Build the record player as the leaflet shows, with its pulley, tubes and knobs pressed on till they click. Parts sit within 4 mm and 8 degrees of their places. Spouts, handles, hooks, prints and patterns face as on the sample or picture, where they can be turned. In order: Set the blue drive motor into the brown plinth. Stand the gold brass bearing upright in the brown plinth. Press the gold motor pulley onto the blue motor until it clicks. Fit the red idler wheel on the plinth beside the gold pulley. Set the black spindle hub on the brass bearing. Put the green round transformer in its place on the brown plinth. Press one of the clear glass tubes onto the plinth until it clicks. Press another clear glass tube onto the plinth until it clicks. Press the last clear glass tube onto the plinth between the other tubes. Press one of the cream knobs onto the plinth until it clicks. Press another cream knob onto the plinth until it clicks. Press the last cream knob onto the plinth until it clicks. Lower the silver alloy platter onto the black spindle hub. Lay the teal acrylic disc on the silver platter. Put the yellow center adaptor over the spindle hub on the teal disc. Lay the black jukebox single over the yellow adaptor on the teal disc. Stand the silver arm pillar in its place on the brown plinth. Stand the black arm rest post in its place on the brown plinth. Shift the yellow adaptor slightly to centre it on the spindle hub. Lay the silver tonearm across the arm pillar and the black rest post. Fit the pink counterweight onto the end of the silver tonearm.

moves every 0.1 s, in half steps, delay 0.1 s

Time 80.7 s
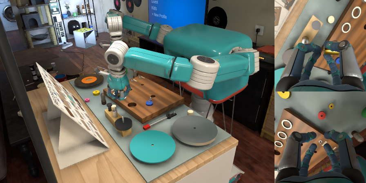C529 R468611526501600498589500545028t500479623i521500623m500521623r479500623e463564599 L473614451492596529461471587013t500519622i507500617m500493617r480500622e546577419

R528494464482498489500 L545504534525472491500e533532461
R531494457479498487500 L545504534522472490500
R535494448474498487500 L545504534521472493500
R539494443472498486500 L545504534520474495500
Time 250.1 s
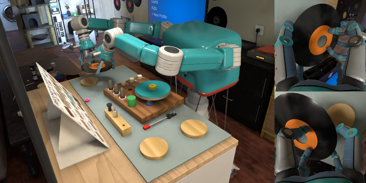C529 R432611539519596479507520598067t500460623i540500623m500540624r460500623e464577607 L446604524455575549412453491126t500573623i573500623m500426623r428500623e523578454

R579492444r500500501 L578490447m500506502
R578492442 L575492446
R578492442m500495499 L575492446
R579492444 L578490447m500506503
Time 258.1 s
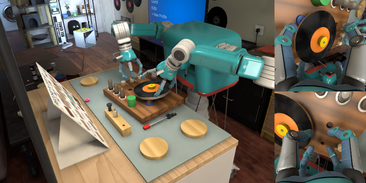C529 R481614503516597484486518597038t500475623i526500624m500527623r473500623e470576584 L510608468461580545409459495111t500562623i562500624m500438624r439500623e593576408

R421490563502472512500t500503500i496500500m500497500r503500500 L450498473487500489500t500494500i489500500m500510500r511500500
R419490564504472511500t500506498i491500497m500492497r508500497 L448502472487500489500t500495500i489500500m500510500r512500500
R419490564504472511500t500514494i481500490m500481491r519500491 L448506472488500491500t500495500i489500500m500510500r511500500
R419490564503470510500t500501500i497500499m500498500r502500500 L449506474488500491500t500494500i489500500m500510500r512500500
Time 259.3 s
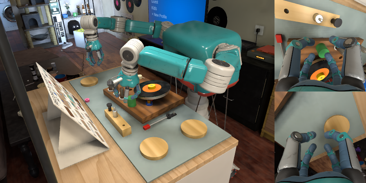C529 R436611538502600498435502576030t500479623i521500623m500522623r478500623e465574603 L478613450483596521402482503044t500532623i523500624m500475624r477500624e556579418

L458514478488500491500t500497499i494500498m500507498r506500498
R502496499 L464516481486500492500t500490496i480500492m500520492r519500492
L472516486485500490500t500496500i499500500m500501500r500500501
L482516492487500489500t500498501
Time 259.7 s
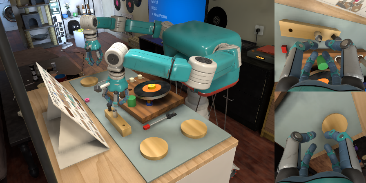C529 R435610539500600500434500575030t500479623i521500623m500522623r478500623e465573603 L468618445492599510401491505018t500520621i511500620m500488620r489500620e543579427

L491516496488500491500t500500502
L497512499488500491500t500495498i492500497m500508497r508500496
L500506500488500491500t500499501i502500501m500498501r499500500
L501502502492500493500m500497501r497500501
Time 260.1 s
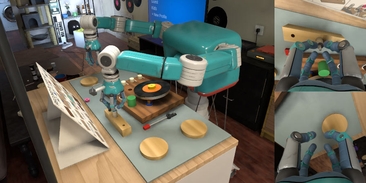C529 R435610539500600500434500575030t500479623i521500623m500522623r478500623e465573603 L467621444498600503400498505019t500518622i514500621m500485621r486500621e539579431

hold
hold
hold
L501504502
L501512502
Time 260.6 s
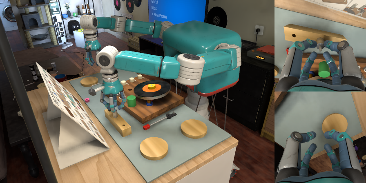C529 R435610539500600500434500575030t500479623i521500623m500522623r478500623e465573603 L467621444501600500400501505026t500520624i519500623m500481623r481500623e537578432

L501520502
L503526501
L503520501
L502510499
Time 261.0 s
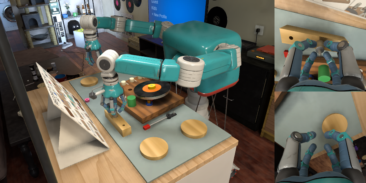C529 R435610539500600500434500575030t500479623i521500623m500522623r478500623e465573603 L467626444501600500400501505026t500520624i519500623m500481623r481500623e537581432

L501504502
hold
hold
Lt500495500i496500500m500504500r504500500
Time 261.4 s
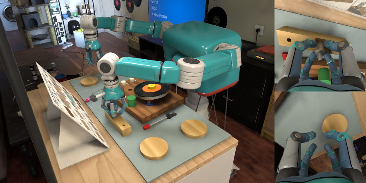C529 R435610539500600500434500576030t500479623i521500623m500522623r478500623e465573603 L467628444500600500400500505026t500520624i519500623m500480623r481500623e537582431

Lt500494500i495500500r505500500
Lt500494500i495500500m500505500r505500500
Lt500494500i495500500m500505500r506500500
Lt500499500i499500500m500501500r506500500
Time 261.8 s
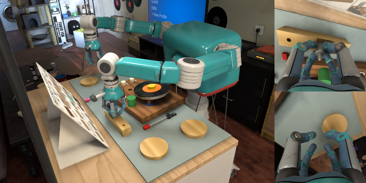C529 R435610539500600500434500576030t500479623i521500623m500522623r478500623e465573603 L467628444500600500400500505017t500514624i516500624m500484623r485500624e537582431

Lt500494496i492500496m500508496r508500496
Lt500485491i479500487m500521488r520500487
Lt500477485i469500477m500531478r530500477
Lt500476484i467500475m500532476r532500475
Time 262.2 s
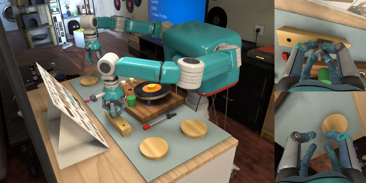C529 R435610539500600500434500576030t500479623i521500623m500522623r478500623e465573603 L467628444501600500400501505013t500512623i514500623m500486623r487500623e537582431

Li468500476
Lt500477484
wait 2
L502482499
L502464499
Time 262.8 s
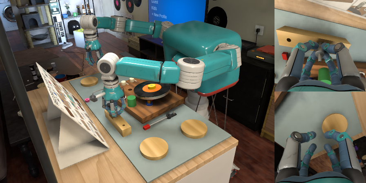C529 R435610539500600500434500576030t500479623i521500623m500522623r478500623e465573603 L467628444501600500400501505013t500512623i513500622m500486623r487500623e537582431

L501436502
L504412507
L507400521
L513404539
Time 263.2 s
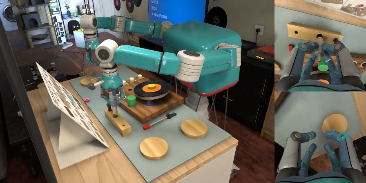C529 R435610539500600500434500576030t500479623i521500623m500522623r478500623e465573603 L467613445500600500400500505013t500512623i513500622m500486623r487500623e537576433

L519424565e499456519
L523446586e504452519
L527468597e503462517
L529482601
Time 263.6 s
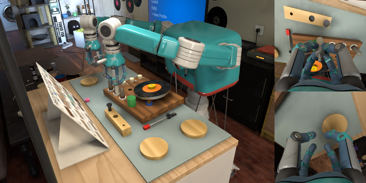C529 R435610539500600500434500576030t500479623i521500623m500522623r478500623e465573603 L471599460500600500400500505013t500512623i513500622m500486623r487500623e537565437

L529488603
L530490605
L529498603
L528510599
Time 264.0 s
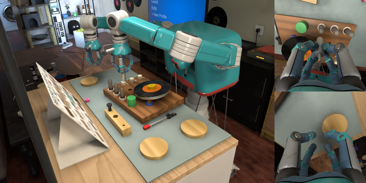C529 R435610539500600500434500576030t500479623i521500623m500522623r478500623e465573603 L477597483500600500400500505013t500512623i513500622m500486623r487500623e535561442

L522538584
L518564564
L511574535
L505566513
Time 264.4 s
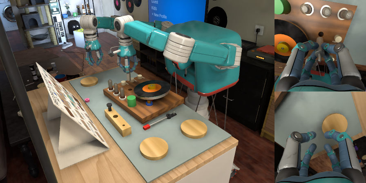C529 R435610539500600500434500576030t500479623i521500623m500522623r478500623e465573603 L481607499500600499400500505013t500512623i513500622m500486623r487500623e531564447

L502548503
L503528501
L503510501
hold
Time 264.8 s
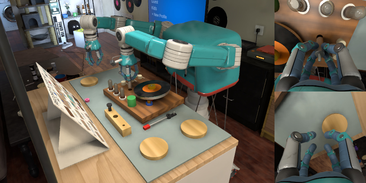C529 R435610539500600500434500575030t500479623i521500623m500522623r478500623e465573603 L482617500501600500400501505013t500512623i513500622m500486623r487500623e529569446

hold
L500498500
L500500500
L499504498
L499506498
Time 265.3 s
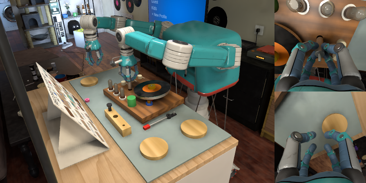C529 R435610539500600500434500576030t500479623i521500623m500522623r478500623e465573603 L481618500500600500400500505013t500512623i513500622m500486623r487500623e529570446

L502506499
L503506501
L503506501
L501508502
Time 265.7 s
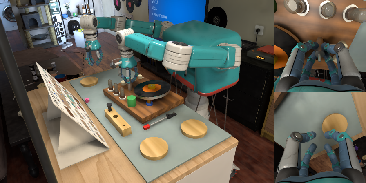C529 R435610539500600500434500576030t500479623i521500623m500522623r478500623e465573603 L481620499500600500400500505013t500512623i513500622m500486622r487500623e529571445

L501508502
L502510499
L502512499
L502512499t500478485i469499477m501531476
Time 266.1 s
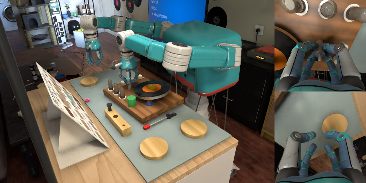C529 R435610539500600500434500576030t500479623i521500623m500522623r478500623e465573603 L481622500500600500400500505013t500512623i513500622m500486622r487500623e529571445

L502512499
L502512499
L500512500
hold
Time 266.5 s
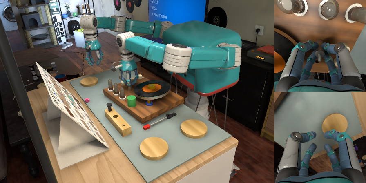C529 R435610539500600500434500576030t500479623i521500623m500522623r478500623e465573603 L481624499500600500400500505013t500512623i514500622m500486622r487500623e529573445

Li469499477m501531476
Li469499477m501531476r531499475
L502502499i469499477m501531476r531499475
L500498500i469499477m501531476r531499475
Li469499477m501531476r531499475
Li469499477m501531476r531499475
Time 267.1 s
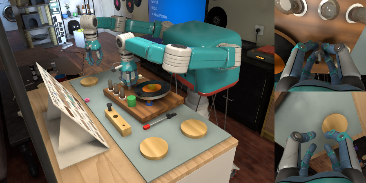C529 R435610539500600500434500575030t500479623i521500623m500522623r478500623e465573603 L481624500501600500400501505013t500512623i514500622m500486622r488500622e529573445

Li469499477m501531476r531499475
Li469499477m502531476r531499475
Li469499477m502531476r531499475
Li469499477m502531476r531499475
Li469499477m502531476r531499475
Lt501479486i470499478m502530478r530499477
Lt500489494i484500491m501516491r516500491
Lt500501500i500500501m500501500r501500500
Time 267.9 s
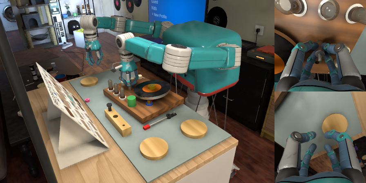C529 R435610539500600500434500576030t500479623i521500623m500522623r478500623e465573603 L481624499501600500400501505013t500512623i514500623m500486622r487500623e529573445

Lt500502500i501500500m500499500r499500500
Lt500502500i502500500m500498500r498500500
Lt500503499i503500499m500497499r497500499
L503498501i503500499m500497499r497500499
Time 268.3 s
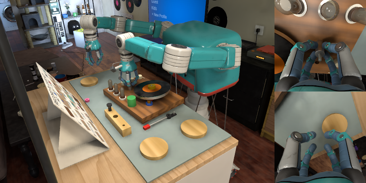C529 R435610539500600500434500576030t500479623i521500623m500522623r478500623e465573603 L481624499500600500400500505018t500515623i516500623m500483623r485500623e529573445

Lm500497500
Lt500502500m500499500r498500500
L503490501t500502501i501500501m500500501r498500501
L503480501t500502501m500500501
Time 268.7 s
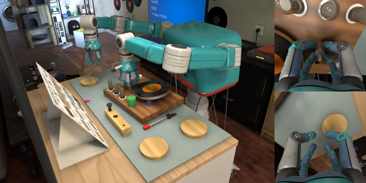C529 R435610539500600500434500576030t500479623i521500623m500522623r478500623e465573603 L481624499501600500400501505024t500518623i519500622m500481622r482500623e529573445

L499460494
L494436485t500501500i501500500m500499500r499500500
L486432467t500503500i502500500m500498500r497500500
L474444441t500502500
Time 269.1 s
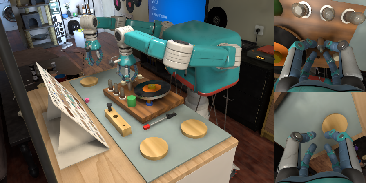C529 R435610539500600500434500575030t500479623i521500623m500522623r478500623e465573603 L480614497500600500400500505026t500520623i520500623m500480623r481500623e530569445

L466468423i502500500
L461490414m500499500
L460504413
L459508411
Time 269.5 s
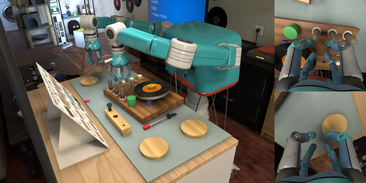C529 R435610539500600500434500576030t500479623i521500623m500522623r478500623e465573603 L471610478501600500400501505029t500521623i522500623m500479623r478500623e532568442

L460512413
L460516417
L468524431
L477530447
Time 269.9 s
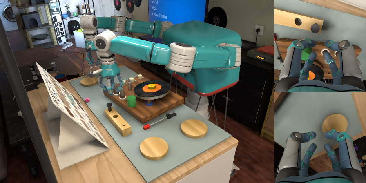C529 R435610539500600500434500575030t500479623i521500623m500522623r478500623e465573603 L463613461501600500400501505030t500521623i522500623m500478623r478500623e531571442

L487530468
L494524490
L500512500
hold
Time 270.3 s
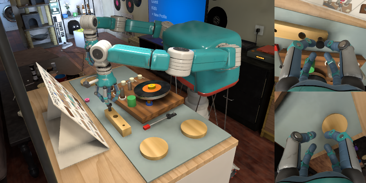C529 R435610539500600500434500576030t500479623i521500623m500522623r478500623e465573603 L460619456501600500400501505030t500521623i522500623m500478623r478500623e530575442

L503498501
hold
hold
L501504502
L500514500
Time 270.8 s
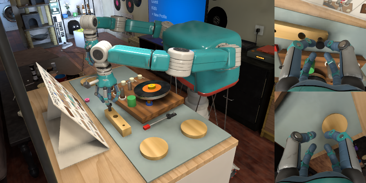C529 R435610539500600500434500576030t500479623i521500623m500522623r478500623e465573603 L460620456500600500400500505030t500521623i522500623m500478623r478500623e530575442

L500520500
L501518502
L503512501
hold
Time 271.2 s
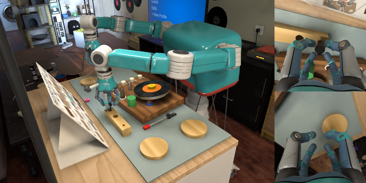C529 R435610539500600500434500576030t500479623i521500623m500522623r478500623e465573603 L460624456501600500400501505030t500521623i522500623m500478623r478500623e530577441

hold
Lt500499500i499500500m500501500r501500500
Lt500495500i495500500m500505500r505500500
Lt500495500
Lt500495500i495500500m500505500r505500500
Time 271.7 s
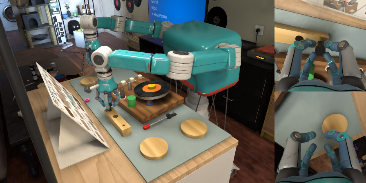C529 R435610539500600500434500575030t500479623i521500623m500522623r478500623e465573603 L460625456500600500400500505024t500518623i520500623m500481623r480500623e530578441

Lt500495500i495500500m500505500r505500500
Lt500500499i497500500m500501500r501500500
Lt500494496i491500495m500510495r509500495
Lt500488493i483500490m500519489r518500490
Lt500484491i478500486m500524485r523500486
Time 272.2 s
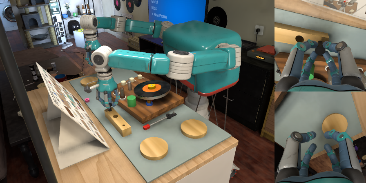C529 R435610539500600500434500575030t500479623i521500623m500522623r478500623e465573603 L460625455500600500400500505019t500516623i516500623m500483623r484500623e530578441

Lm500522487r522500487
Lt500485492i479500488
hold
hold
L501482502
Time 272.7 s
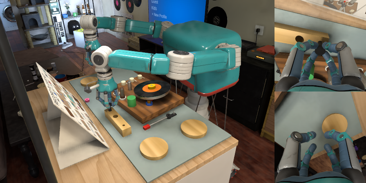C529 R435610539500600500434500575030t500479623i521500623m500522623r478500623e465573603 L460625456500600500400500505018t500515622i515500622m500484623r484500623e530578441

L501462502
L504432502
L506408506
L517400522
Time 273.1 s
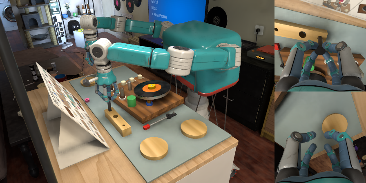C529 R435610539500600500434500576030t500479623i521500623m500522623r478500623e465573603 L460614456500600500400500505018t500515622i515500622m500484623r484500623e530574442

L529408543
L544432562
L557460580
L562482589
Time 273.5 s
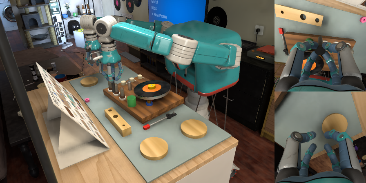C529 R435610539500600500434500576030t500479623i521500623m500522623r478500623e465573603 L469597469500600500400500505018t500515622i515500622m500484623r484500623e534563443

L564494593
L564496593
L564498593
L562500594
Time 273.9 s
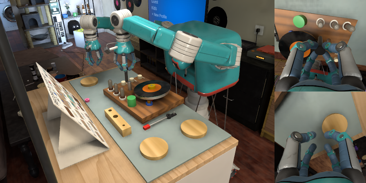C529 R435610539500600500434500576030t500479623i521500623m500522623r478500623e465573603 L483597489500600499400500505018t500515622i515500622m500484623r484500623e535561443

L561504592e495484519
L560522586
L554542575
L535558549
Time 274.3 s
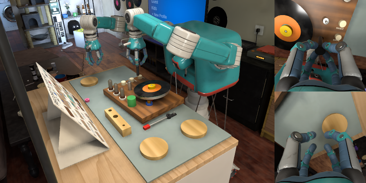C529 R435610539500600500434500576030t500479623i521500623m500522623r478500623e465573603 L495602507500600499400500505018t500515622i515500622m500484623r484500623e533559447

L517564525
L507550508
L503530501
L501512502
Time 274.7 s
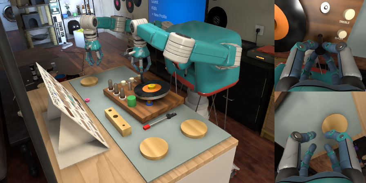C529 R435610539500600500434500575030t500479623i521500623m500522623r478500623e465573603 L497613510500600500400500505018t500515622i515500622m500484623r484500623e531564447

L501502502
hold
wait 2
L502500499
L501504497
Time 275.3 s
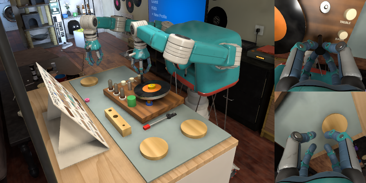C529 R435610539500600500434500575030t500479623i521500623m500522623r478500623e465573603 L497614511500600500400500505018t500515622i515500622m500484623r484500623e530565447

L501506497
L502506499
L503508501
L503508501
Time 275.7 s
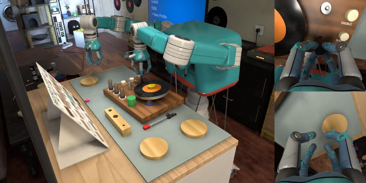C529 R435610539500600500434500576030t500479623i521500623m500522623r478500623e465573603 L497616510500600500400500505018t500515622i515500622m500484623r484500623e530566446

L503508501
L503510501
L501510502
L501508502
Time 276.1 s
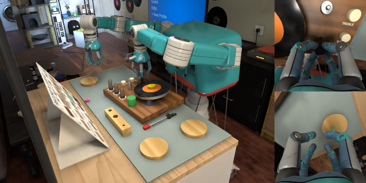C529 R435610539500600500434500576030t500479623i521500623m500522623r478500623e465573603 L497618510500600500400500505017t500515622i515500622m500484623r484500622e530567446

L502508499
L502508499
L500508500
L501508502
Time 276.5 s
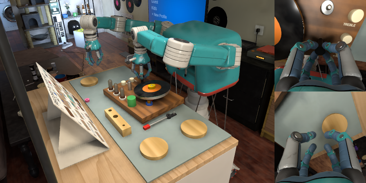C529 R435610539500600500434500576030t500479623i521500623m500522623r478500623e465573603 L497620510500600500400500505017t500515622i515500622m500484623r484500622e530568446

L503506501
L502502499
hold
hold
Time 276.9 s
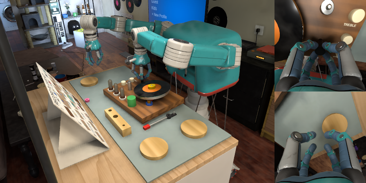C529 R435610539500600500434500575030t500479623i521500623m500522623r478500623e465573603 L497621510500600500400500505017t500515622i515500622m500484623r484500622e530568446

L500498500
hold
L503498501
L503498501
hold
